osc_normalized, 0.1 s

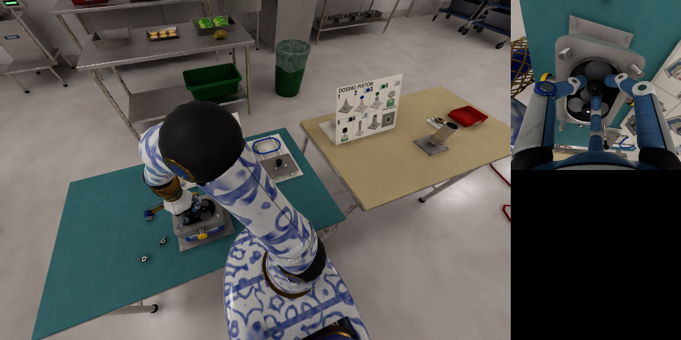R 351 266 153, 1 0 -100, 96 -28 1, 32, tips 0 -24 146, 21 12 146, -21 12 146. Base. Head -20 54. Camera 8 126 809, 55 -20 -81, -34 -94 0

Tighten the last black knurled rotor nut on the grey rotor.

[0.000, 0.000, 0.000, 0.000, -0.004, 0.335, 0.55, 0.000, 0.000, 0.000, 0.000, 0.000, 0.000, 0.000, 0.000, 0.000, 0.000, 0.000, 0.000, 0.000, 0.000]
